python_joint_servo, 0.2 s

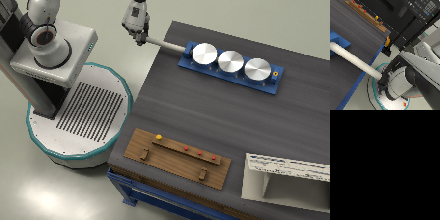R joints -57 37 109 -43 79 139, 356 291 194, 1 0 -100, -1 -100 0, 26, tips 21 34 176, 21 99 178, 9 64 89, -14 60 80, -31 59 72. Torso joints 440. Base. Camera 995 -690 1748, -23 38 -90, 93 36 -9
arm.servo_j([-0.996, 0.642, 1.911, -0.757, 1.388, 2.427])
arm.gripper.move(0.026)
arm.move_thumb(0.021, 0.034, 0.176)
arm.move_index(0.021, 0.099, 0.178)
arm.move_middle(0.009, 0.064, 0.089)
arm.move_ring(-0.014, 0.060, 0.080)
arm.move_little(-0.031, 0.059, 0.072)
torso.move(0.440)
base.move(0.000, 0.000, 0.000)

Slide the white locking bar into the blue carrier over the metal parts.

arm.servo_j([-0.952, 0.651, 1.880, -0.777, 1.382, 2.397])
arm.gripper.move(0.011)
arm.move_thumb(0.023, 0.058, 0.171)
arm.move_index(0.024, 0.077, 0.172)
arm.move_ring(-0.015, 0.061, 0.079)
arm.move_little(-0.030, 0.059, 0.072)
